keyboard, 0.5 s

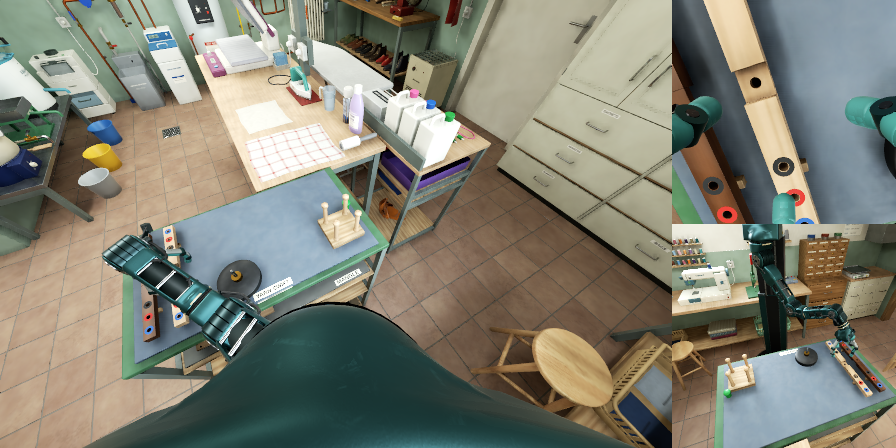R -510 642 275, -5 99 15, 94 9 -33, 95, tips 0 -56 152, 48 28 152, -49 28 152. Base. Camera 744, 0 82 57, 100 0 0

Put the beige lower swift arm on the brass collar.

> a19 f13 s1 j1
